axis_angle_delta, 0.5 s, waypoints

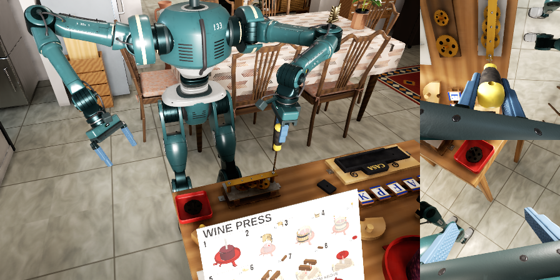R 339 -351 177, 36 37 -86, 71 -71 -1, 110. L 491 161 250, 0 0 -100, -99 17 1, 33. Base. Camera 1154 -261 816, -76 21 -61, 28 96 -1

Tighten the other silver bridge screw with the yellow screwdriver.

right position: 0.0 0.0 0.0
left position: 0.0 0.0 -1.0; gripper: 0.0
base: 0.0 0.0 0.0
